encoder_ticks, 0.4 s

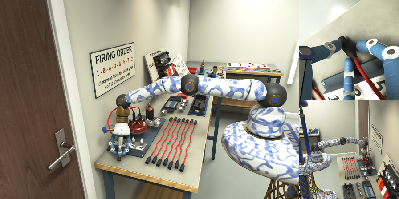R joints -7 78 7 35 18 66 64, 690 206 30, -4 39 -92, 45 -81 -37, 29, tips 0 -22 146, 20 11 146, -20 11 146. Torso joints 579. Base. Camera 271 894 623, 32 -87 -37, -94 -34 -3
1964,2935,2128,2450,2251,2804,2782,29,0,-22,146,20,11,146,-20,11,146,579,0,0,2048

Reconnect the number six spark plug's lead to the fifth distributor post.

1969,2949,2135,2435,2257,2809,2778,15,0,-14,147,13,8,147,-13,8,146,579,0,0,2048
